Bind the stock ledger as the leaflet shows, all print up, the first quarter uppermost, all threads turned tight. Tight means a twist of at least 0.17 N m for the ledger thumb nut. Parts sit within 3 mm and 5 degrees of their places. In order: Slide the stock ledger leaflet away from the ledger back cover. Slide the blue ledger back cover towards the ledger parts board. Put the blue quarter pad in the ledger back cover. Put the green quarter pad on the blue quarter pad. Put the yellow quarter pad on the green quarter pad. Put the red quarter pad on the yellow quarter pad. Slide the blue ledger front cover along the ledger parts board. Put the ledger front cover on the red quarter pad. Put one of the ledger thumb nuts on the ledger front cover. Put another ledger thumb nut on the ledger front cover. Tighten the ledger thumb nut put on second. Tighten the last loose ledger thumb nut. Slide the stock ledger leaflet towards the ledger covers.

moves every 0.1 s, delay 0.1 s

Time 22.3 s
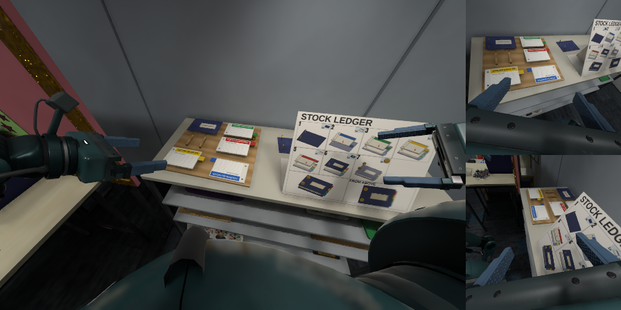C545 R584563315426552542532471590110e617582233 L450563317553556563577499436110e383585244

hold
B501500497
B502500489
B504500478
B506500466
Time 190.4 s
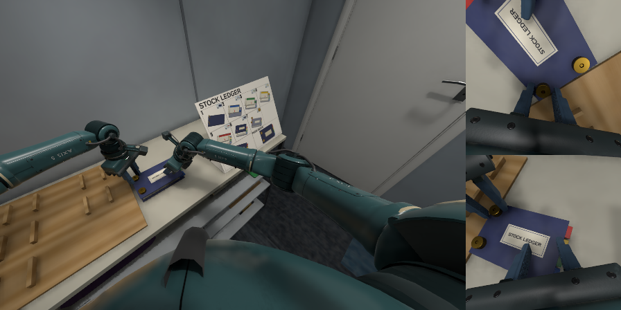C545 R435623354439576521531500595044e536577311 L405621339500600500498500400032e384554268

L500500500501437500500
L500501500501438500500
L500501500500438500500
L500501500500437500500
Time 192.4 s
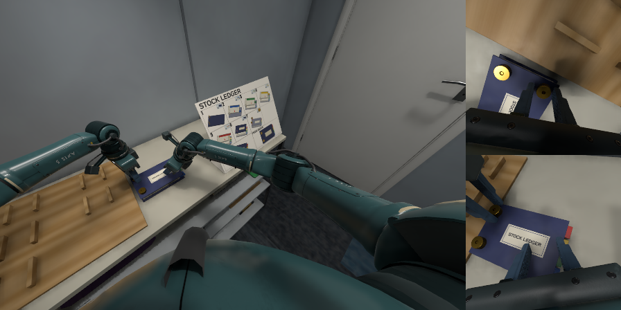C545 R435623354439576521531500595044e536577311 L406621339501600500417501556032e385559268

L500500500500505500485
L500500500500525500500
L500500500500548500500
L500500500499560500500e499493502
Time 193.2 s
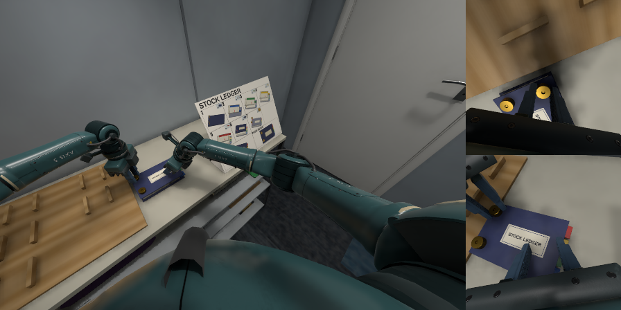C545 R435623354439576521531500595044e536577311 L405621339500600500503500600024e384557268

L500500500499563500500
L500500500499562500500
L500500500499562500500
L500500500499563500500
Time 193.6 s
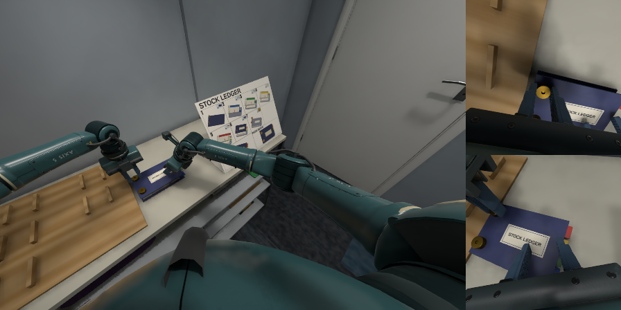C545 R435623354439576521531500595044e536577311 L406621339500600501580500560024e384556268

L500500500499563500500
L500500500499563500500
L500500500499562500500
L499500500499562500500
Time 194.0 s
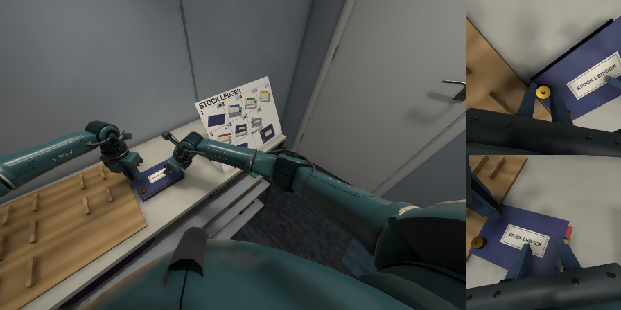C545 R435623354439576521531500595044e536577311 L406621339500600501597500475024e384555268

L499500500499563500500
L499500500499563500500
L499500500499562500500
L499500500499563500500
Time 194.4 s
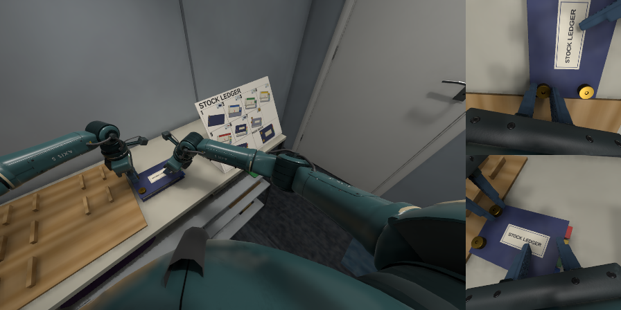C545 R435623354439576521531500595044e536577311 L406621339500600501541500409024e384554268

L499500500499562500500
L499500500499562500500
L499500500499562500500
L499500500499563501500
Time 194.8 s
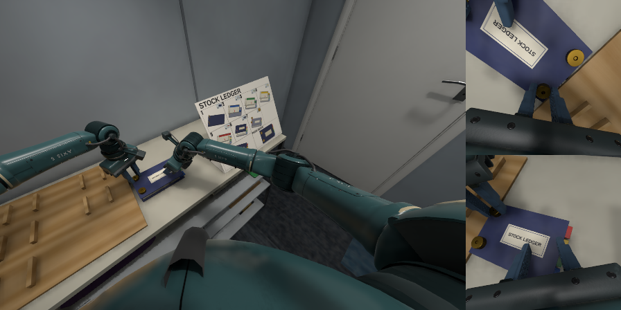C545 R435623354439576521531500595044e536577311 L406621339501600501454501411024e384553268

L499500500499563501500
L499500500499562500500
L500500500499559500500e501496503
L500500500499537501500
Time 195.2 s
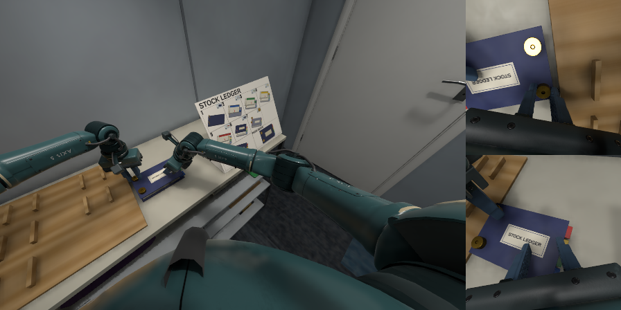C545 R435623354439576521531500595044e536577311 L406621339501600500402501481024e384553269

L500500500500514501500
L500500500500503500500
hold
hold
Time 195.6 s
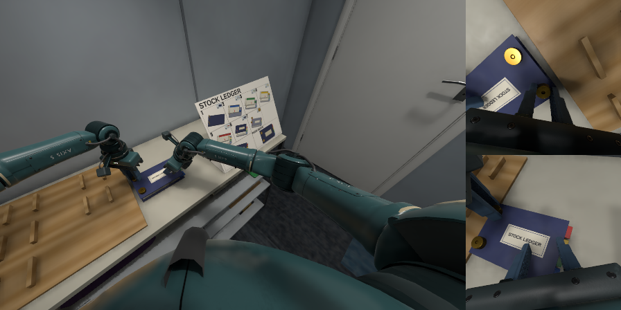C545 R435623354439576521531500595044e536577311 L406621339500600500401500514024e384552269

L500500500500475500510
L500500500500450500508
L500500500501438500500
L500500501501437500500
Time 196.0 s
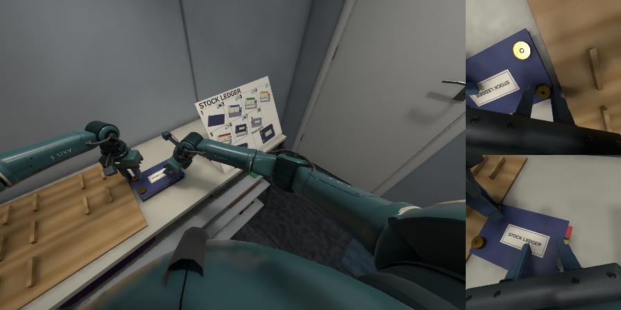C545 R435623354439576521531500595044e536577311 L406621339500600500405500470032e384552269

L500500501501437500500
L500500500500437500500e501499502
L500501500500438500500
L500500501501439500500
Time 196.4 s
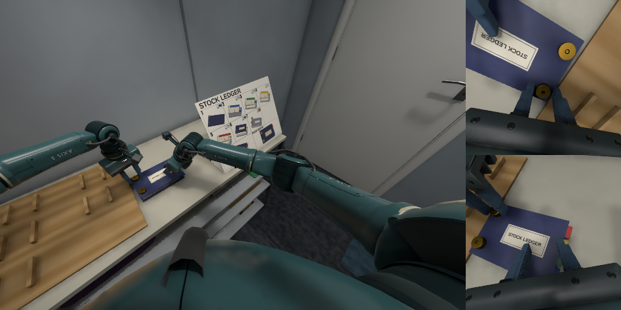C545 R435623354439576521531500595044e536577311 L406621339500600500455500411032e384553269

L500501500501438500500
L500500500501438501500
L500500500501438501500
L501500500501438500500
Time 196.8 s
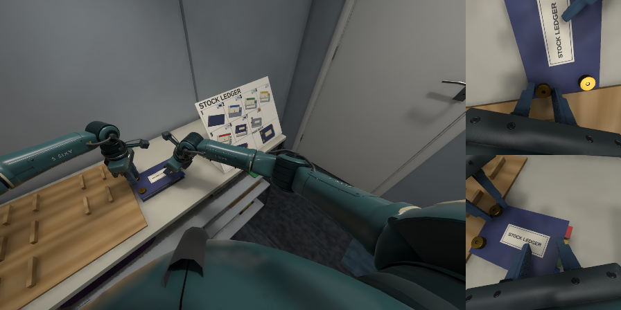C545 R435623354439576521531500595044e536577311 L405621339500600500541500409032e384554269

L500501500501437500500
L499500500501437500500
L500500500500438500500e501501501
L500500500500438500500
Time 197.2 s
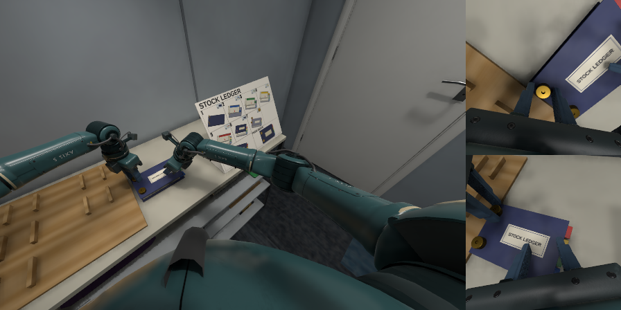C545 R435623354439576521531500595044e536577311 L406621339499600500597501475032e384555268

L500500501501438500500
L500501500501438500500
L500501500501438500500
L500500500500438501500e500500499
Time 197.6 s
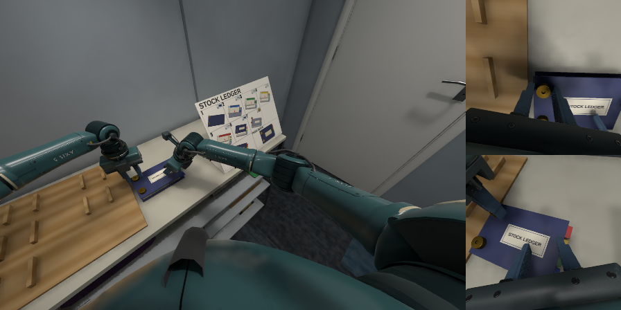C545 R435623354439576521531500595044e536577311 L406621339500600500580500560032e385556268

L500500500500438501500
L500500500501438500500
L500500500501438500500
L500501500500438500500
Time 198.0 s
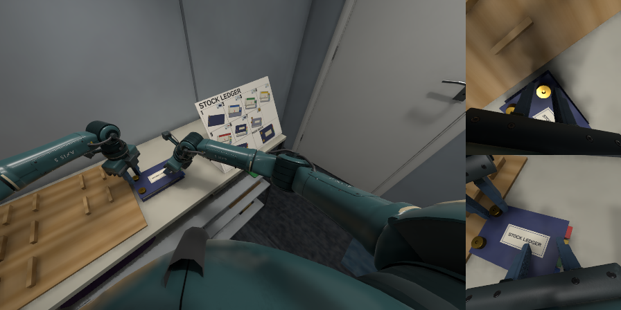C545 R435623354439576521531500595044e536577311 L406621339500600500503500600032e385557268

L500501501500437500500
L500500501501442500500
L500500500501463500500
L500501499500485500500
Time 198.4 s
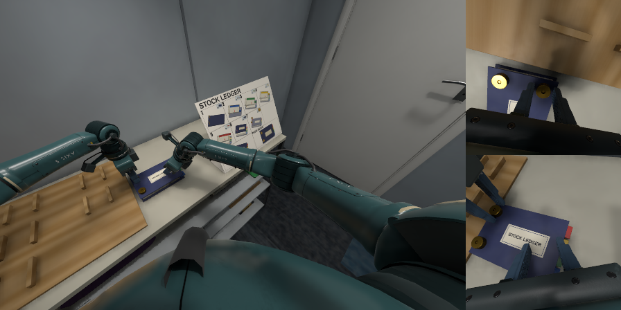C545 R435623354439576521531500595044e536577311 L406621339500600500425500567032e385559268

hold
hold
L500500501499525500477
L500500501499550500500
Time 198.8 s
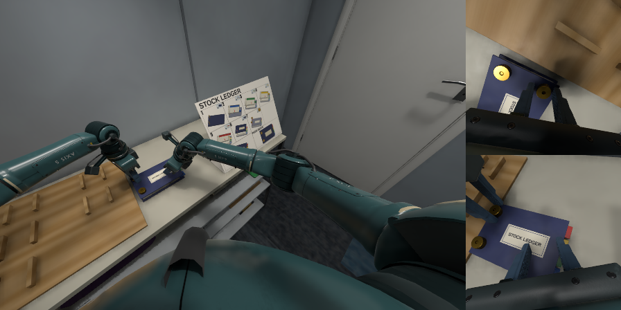C545 R435623354439576521531500595044e536577311 L406621339500600500417500556032e385559267

L500500500500561500500
L500500500500563500500e498493500
L500500500499563500500
L500500500499563500500
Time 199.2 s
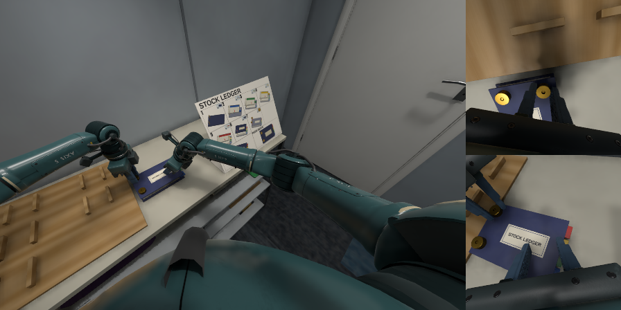C545 R435623354439576521531500595044e536577311 L406621339500600500481500598024e385557268

L500500500499562500500
L500500500499562500500
L500500500499562500500
L500500500498562500500
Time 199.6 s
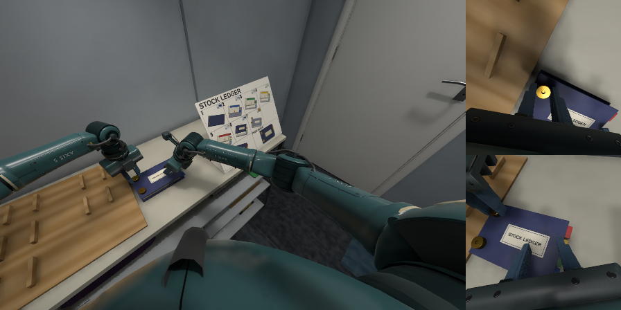C545 R435623354439576521531500595044e536577311 L406621339500600501573500568024e384556268

L500500500498563500500
L500500500499563500500
L500500500500563500500
L500500500499562500500
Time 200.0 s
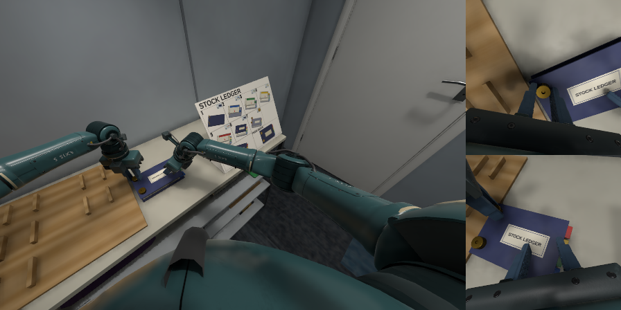C545 R435623354439576521531500595044e536577311 L406622339500600500600500496024e384555268

L500500500499562500500
L500500500499562500500
L500500500499563500500
L500500500499563500500
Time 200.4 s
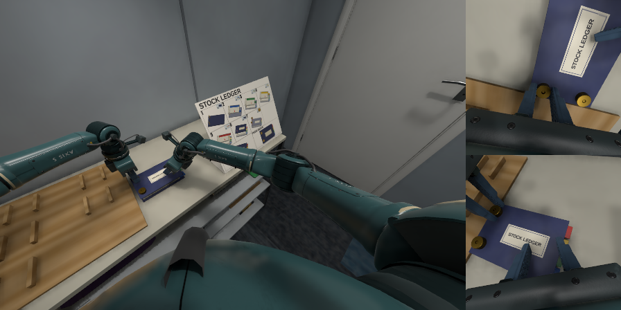C545 R435623354439576521531500595044e536577311 L406622339499600501551501414024e384554268

L500500500499562499500
L500500500498561499500
L500500500498562500500
L500500500499563500500
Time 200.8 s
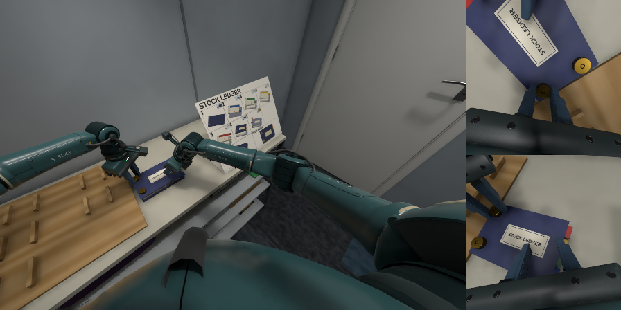C545 R435623354439576521531500595044e536577311 L406622339500600501475501403024e384554268

L500500500499563500500
L500500500499562500500
L500500500499562500500
L500500500499558500500
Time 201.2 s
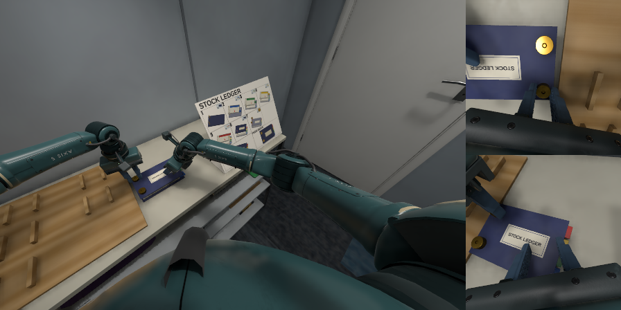C545 R435623354439576521531500595044e536577311 L406622339501600501409501459024e384553269

L500500500499538501500
L500500500500515501500
L500500500500503500500
hold
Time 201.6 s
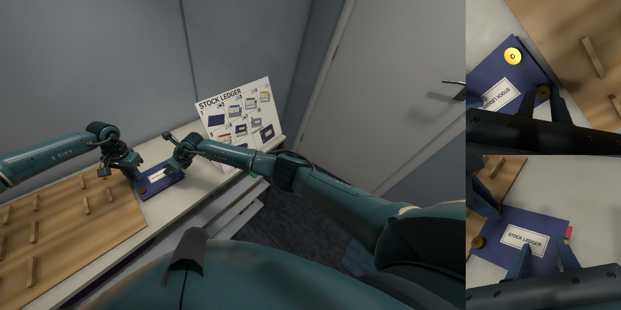C545 R435623354439576521531500595044e536577311 L406622339500600500401500514024e384553269

hold
L500500500500475500510
L500500500500450500508e500498501
L500500500501438500500
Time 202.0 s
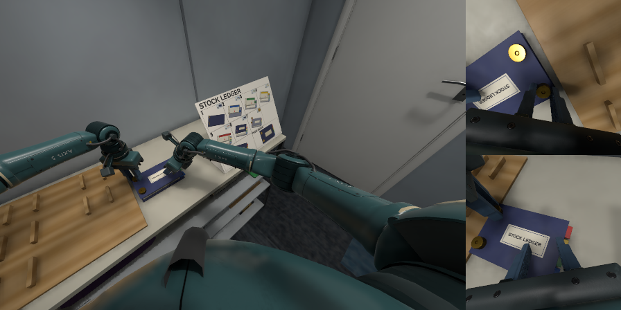C545 R435623354439576521531500595044e536577311 L406622339500600500400500491029e384553269

L499500501501438500500
L499501500501438500500
L500501500500437500500
L500500500500437500500
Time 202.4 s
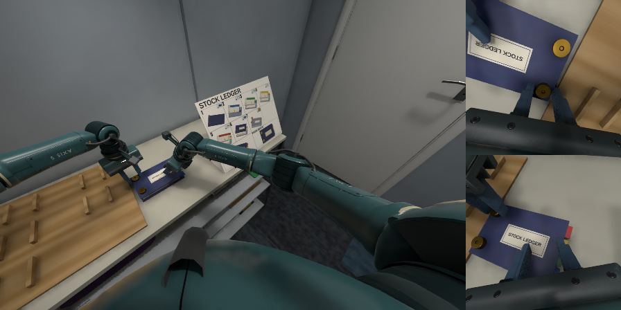C545 R435622354439576521531500595044e536577311 L406621339500600500445500417032e384552269

L500500501501438500500
L500500500501439501500
L500500500501438500500
L500500500501437500500e500499500
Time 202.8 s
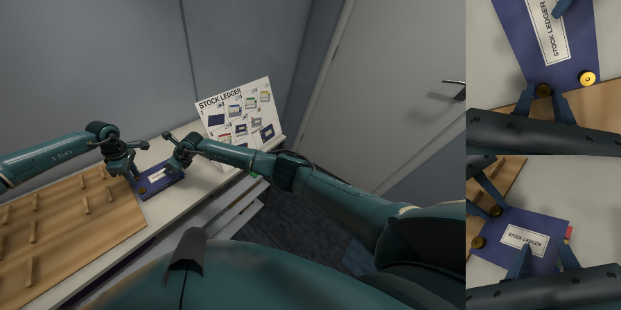C545 R435622354439576521531500595044e536577311 L406621339500600500530500405032e384554269

L500501500501437500500
L500500501501437500500
L500501500500438500500
L500500500500438500500
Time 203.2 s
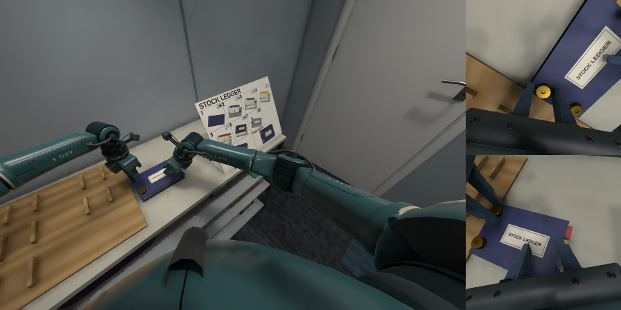C545 R435623354439576521531500595044e536577311 L405622339500600500593500464032e384554268

L500500500501438501500
L500500500501437501500
L500501500501438500500
L500501500501438500500
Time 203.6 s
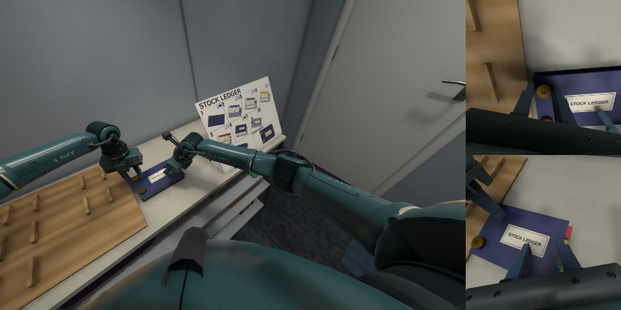C545 R435623354439576521531500595044e536577311 L406621339500600500586500551032e385556268

L500500500500438500500e500499500
L500500500500438500500
L500500501501438500500
L500500501501437500500
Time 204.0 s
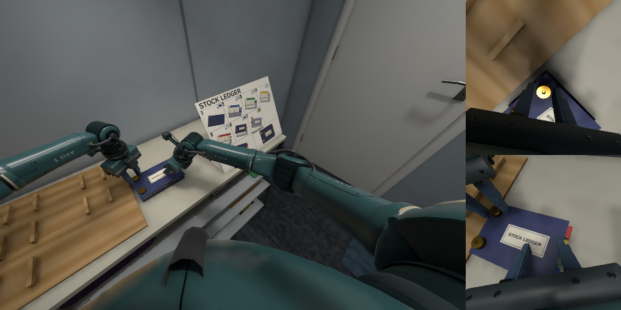C545 R435623354439576521531500595044e536577311 L406622339500600500515500599032e385556268

L500500500500437500500
L500501500500437500500
L500501500501442500500
L500500500500463500500
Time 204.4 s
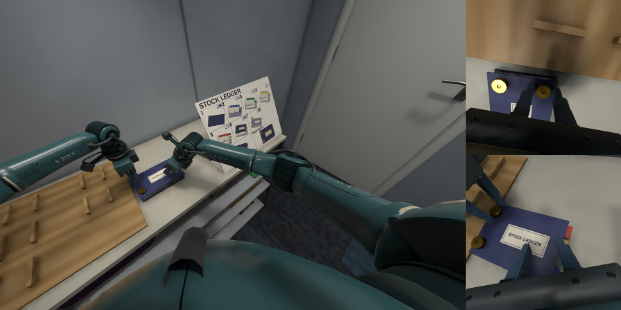C545 R435623354439576521531500595044e536577311 L406621339500600500432500573032e385558268

L500500500500485500500
hold
hold
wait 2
L499501500499525500477
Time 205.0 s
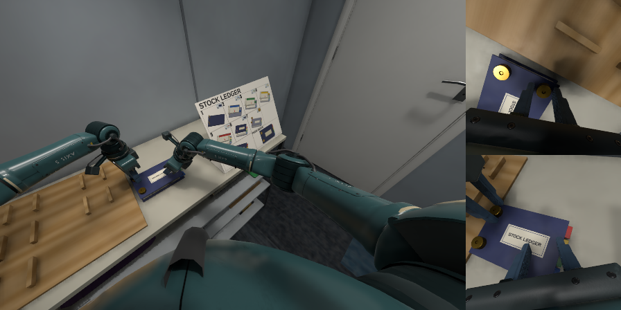C545 R435623354439576521531500595044e536577311 L406621339500600500417500556032e385559268

L499500500499550500500
L500500501499561500500
L500500501500562500500
L500500500500563500500
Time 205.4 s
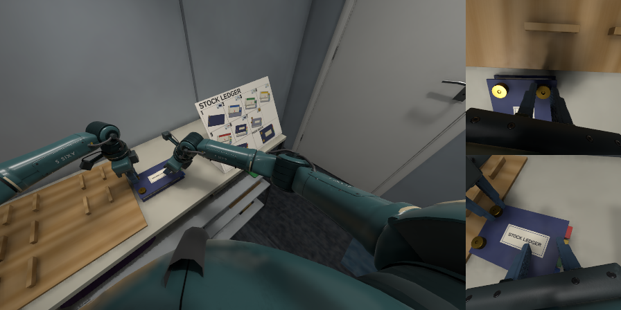C545 R435623354439576521531500595044e536577311 L405622339500600500459500591024e385558268

L500500500499563499500
L500500500499563500500
L500500500499563500500
L500500500499563500500
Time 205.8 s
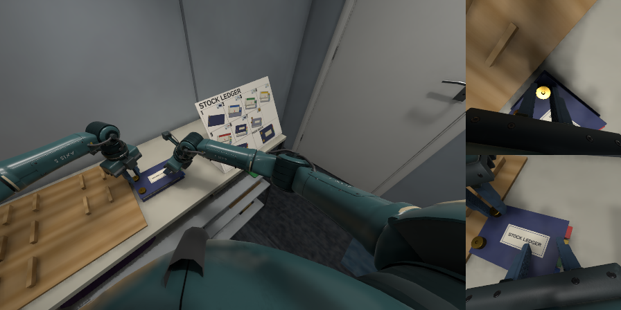C545 R435623354439576521531500595044e536577311 L405622339500600500546500589024e385557268

L500500500499562500500
L500500500499563500500
L500500500499563500500
L500500500499562500500e500493503
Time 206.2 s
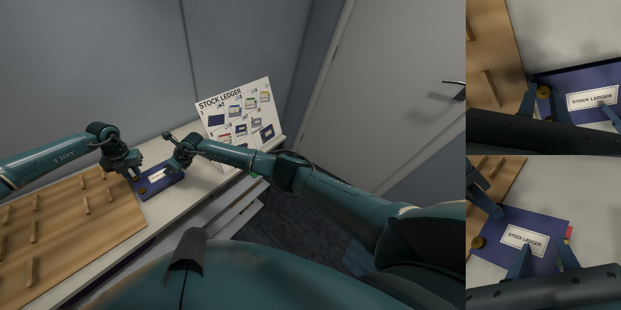C545 R435623354439576521531500595044e536577311 L406622339500600501598500519024e384556268

L500500500499562500500
L499500500499563500500
L499500500499562500500
L499500500499562500500
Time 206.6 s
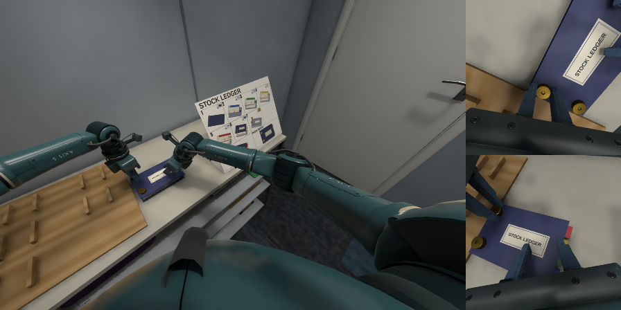C545 R435623354439576521531500595044e536577311 L406622339500600500576500435024e384554269

L499499500499563500500
L499499500499563500500
L499500500499563500500
L499500500499562500500
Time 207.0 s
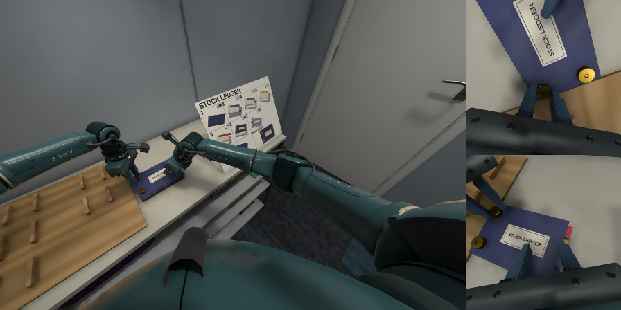C545 R435623354439576521531500595044e536577311 L406622339500600501485501401024e384553269

L499500500499562500500
L499500500499562501500
L499500500499563501500
L500500500499562501500
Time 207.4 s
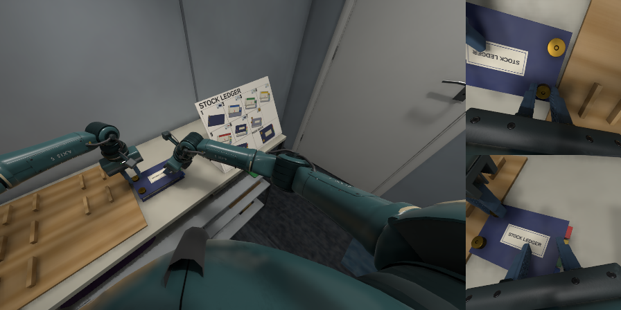C545 R435623354439576521531500595044e536577311 L406622339501600501420501440024e384553269

L500500500499558500500
L500500500499538500500
hold
hold
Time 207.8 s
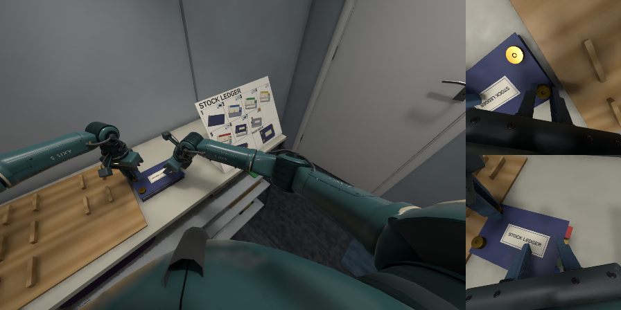C545 R435623354439576521531500595044e536577311 L406622339501600500401501512024e384552269

hold
L500499500500478500510
L500499500500455500509
L500500500500443501500
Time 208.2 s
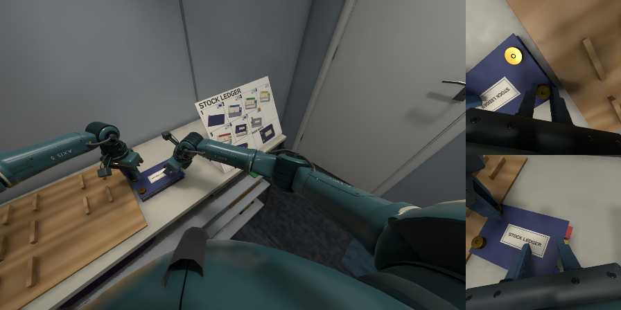C545 R435623354439576521531500595044e536577311 L406622339501600500400501503025e384552269

L500501500500443501500
L500500501501443500500e500500500
L500500501501443500500
L500500500501443500500
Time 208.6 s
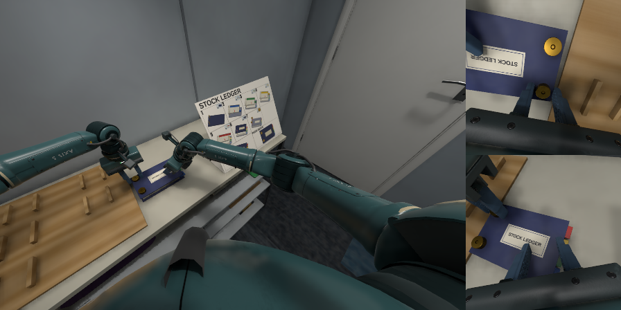C545 R435623354439576521531500595044e536577311 L406622339500600500430500429033e384553269

L500501500501443500500
L500500500501442500500
L500500500500442500500
L500500500500442500500e500499500
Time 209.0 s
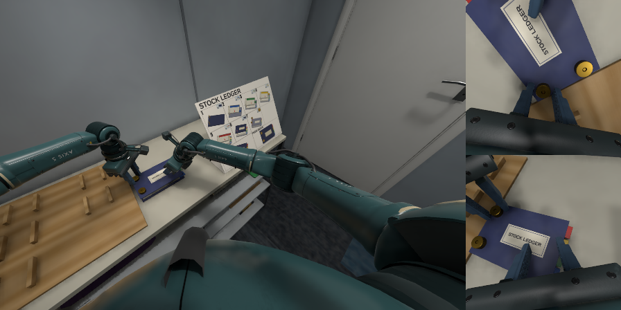C545 R435623354439576521531500595044e536577311 L406622339500600501504501400033e384554269

L500501500501442500500
L500500500501442501500
L500501500501442500500
L500500501501443500500
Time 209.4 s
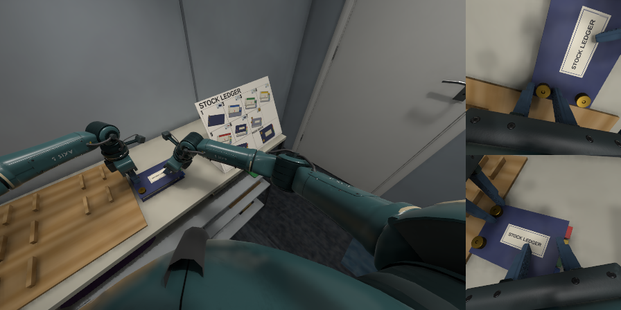C545 R435623354439576521531500595044e536577311 L405622339500600500577500436033e384554268

L500500500500443500500
L500500500500443500500
L500501500500443500500
L500500500501443501500
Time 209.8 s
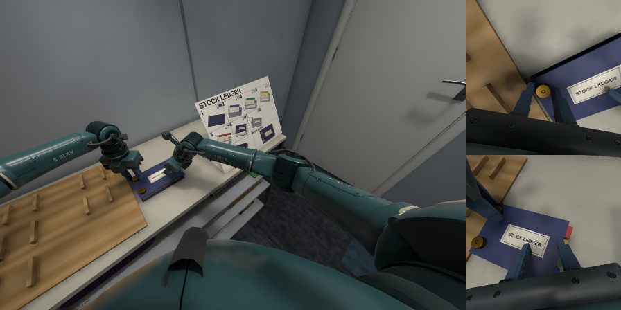C545 R435623354439576521531500595044e536577311 L406622339500600500599500514033e385555268

L500500500501442501500e500500500
L500500500501442500500
L500500501501443500500
L500501500500443500500
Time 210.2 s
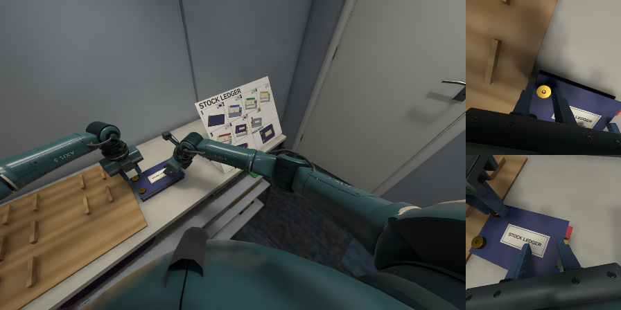C545 R435623354439576521531500595044e536577311 L406622339500600500557500582033e384556268

L500500500500447500500
L500501500500465500500
hold
hold
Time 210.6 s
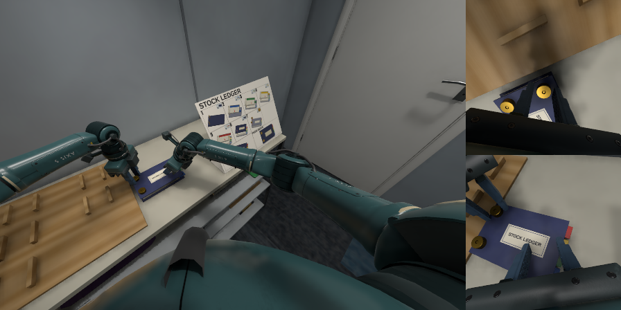C545 R435623354439576521531500595044e536577311 L406622339500600500491500600033e385558268

hold
L500500500500523500476
L500500500500546500500
L500500500499556500500
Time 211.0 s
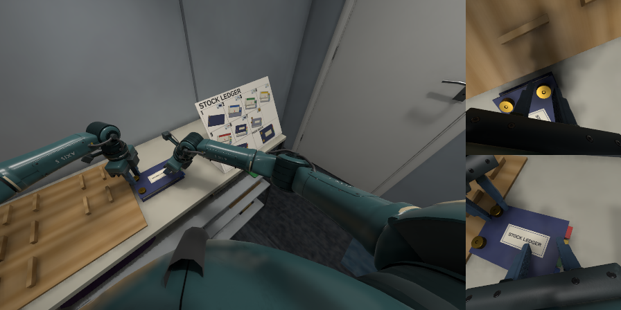C545 R435623354439576521531500595044e536577311 L406622339500600500500500600028e385557268

L500500500499556500500
L500500500499557500500
L500500500499557500500
L500500500499557500500
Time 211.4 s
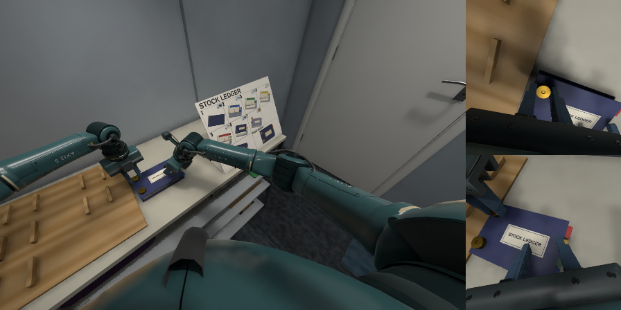C545 R435623354439576521531500595044e536577311 L406622339500600500579500561024e385556268

L500500500499558500500
L500500501499558500500
L500500501499557500500
L500500501499557500500e500494502
